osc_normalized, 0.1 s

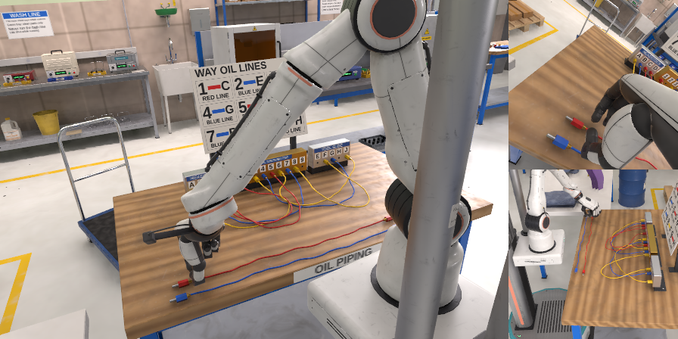R 375 373 23, 0 4 -100, 99 -11 0, 3, tips 25 49 155, 25 85 157, 9 62 105, -14 57 94, -30 56 85. Base. Camera -306 532 590, 82 -41 -41, -47 -88 -6

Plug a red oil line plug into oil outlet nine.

[-0.005, 0.010, -0.042, 0.000, 0.000, 0.007, 0.96, 0.000, 0.000, 0.000, 0.000, 0.000, 0.000, 0.000, 0.000, 0.000, 0.000, 0.000, 0.000, 0.000, 0.000, 0.000, 0.000, 0.000, 0.000]
